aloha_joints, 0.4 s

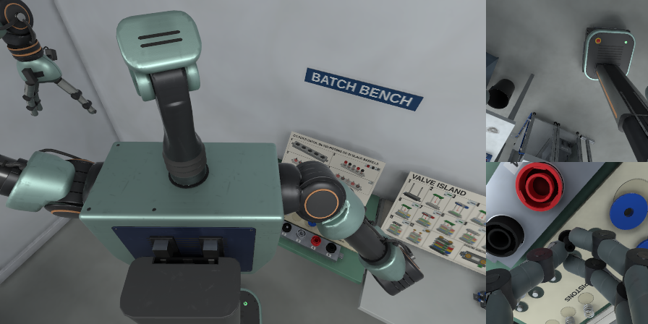R joints -27 45 100 42 -70 -10, 288 -448 874, 1 0 -100, 96 29 0, 0, tips 0 -8 145, 12 10 147, -12 4 145. L joints 18 131 117 -46 90 -70, 338 391 1446, 0 0 -100, 0 -100 0, 126, tips 0 75 145, 12 -74 147, -12 -74 147. Torso joints 902. Base. Camera -235 -92 1882, 66 0 -75, 0 -100 1
[0.313, 2.293, 2.039, -0.794, 1.563, -1.226, 1.00, 0.000, 0.075, 0.145, 0.012, -0.074, 0.147, -0.012, -0.074, 0.147, -0.463, 0.782, 1.739, 0.729, -1.224, -0.171, 0.00, 0.000, -0.008, 0.145, 0.012, 0.010, 0.147, -0.012, 0.004, 0.145, 0.902, 0.000, 0.000, 0.000]

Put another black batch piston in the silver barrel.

[0.312, 2.296, 2.039, -0.792, 1.561, -1.226, 1.00, 0.000, 0.075, 0.145, 0.012, -0.074, 0.147, -0.012, -0.074, 0.147, -0.441, 0.507, 1.880, 0.463, -1.399, -0.148, 0.00, 0.000, -0.003, 0.143, 0.012, 0.003, 0.145, -0.012, 0.003, 0.144, 0.903, 0.000, 0.000, 0.000]
